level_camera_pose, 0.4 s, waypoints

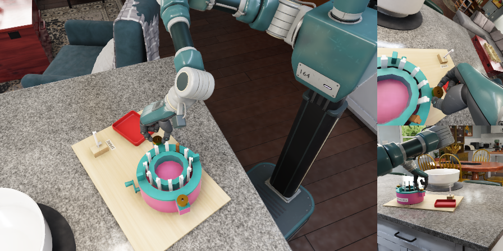R -92 615 492, 1 100 -4, -99 2 16, 11, tips 16 28 124, 15 66 125, 6 44 71, -10 41 64, -21 39 58. Base. Camera 721, 0 75 66, 100 1 0
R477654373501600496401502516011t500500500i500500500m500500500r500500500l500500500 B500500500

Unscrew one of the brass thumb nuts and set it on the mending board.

R477654373501600496422498438000t501513496i502486496m500500496r500500496l501501496
